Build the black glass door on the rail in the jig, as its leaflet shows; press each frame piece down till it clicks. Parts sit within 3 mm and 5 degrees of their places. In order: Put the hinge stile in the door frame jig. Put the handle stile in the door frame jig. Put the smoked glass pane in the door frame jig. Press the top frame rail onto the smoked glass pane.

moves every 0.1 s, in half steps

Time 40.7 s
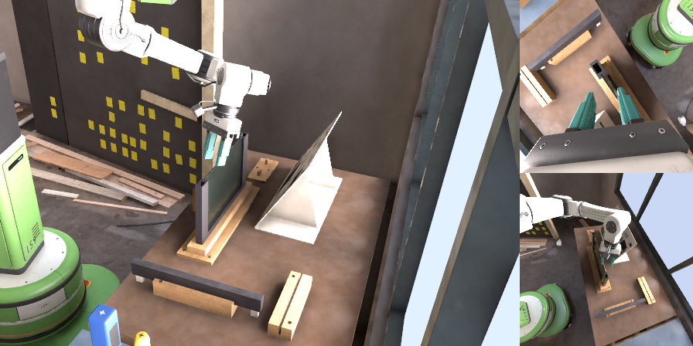C531 R475674552481596482430500572040e465637640

R486508432509536488500e568480422
R487510430507536488500e561484417
R487508430507536488500e555484417
R487508430507536488500e548484412
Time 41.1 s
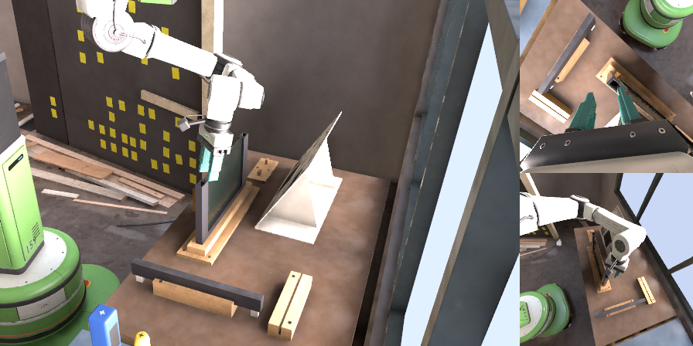C531 R472676537486599493452500588040e479633622

R487508430505534487500e542482411
R485512429503534488500e534484415
R488516428503536488500
R490526429503536488500
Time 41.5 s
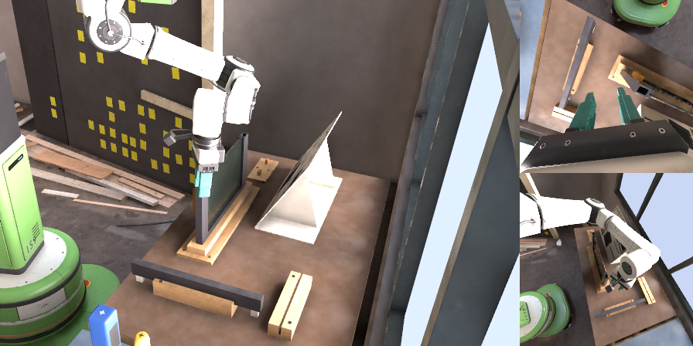C531 R469679521494600499477500597040e487630603

R492540430500536489500
R495554431499538493500
R497568432500538496500e497512432
R496580434499538497500e492516434
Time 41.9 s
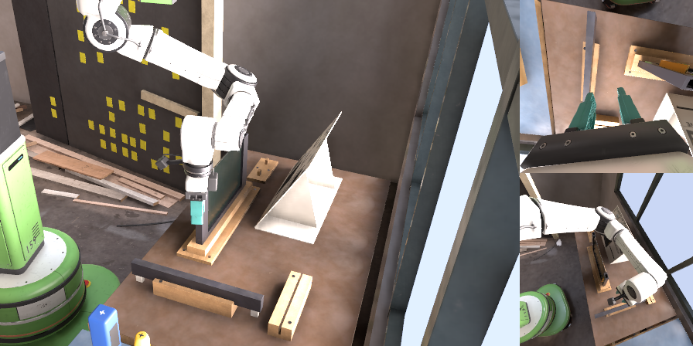C531 R468691506499600501505499600040e488631586

R497588436498536499500e484526438
R499594444498532499500e479530444
R500594452498528499500
R500582468498520499500
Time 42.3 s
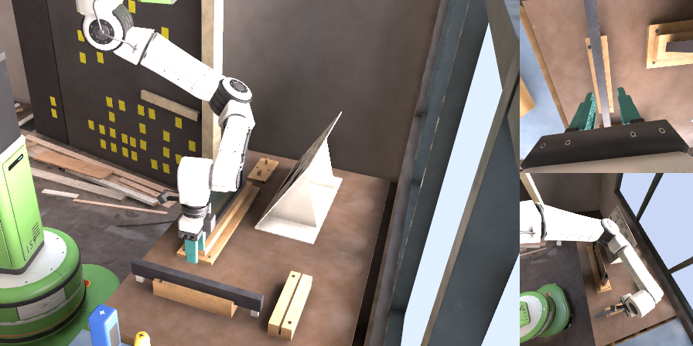C531 R468708495500600501527500596040e484637574

R500564483500510500500
R500538494500504500500
R500516500
hold
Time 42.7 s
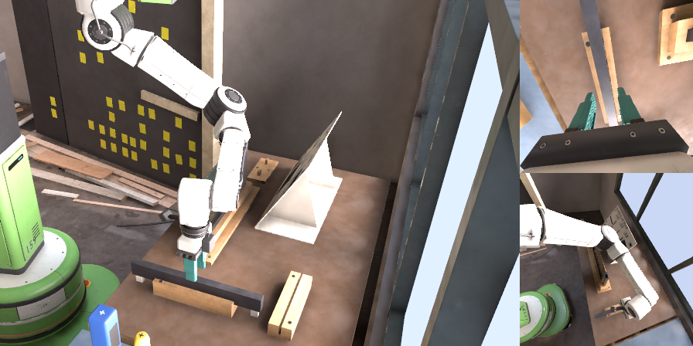C531 R468720492500600501534499594040e481641571

hold
hold
R500510500
R500524500
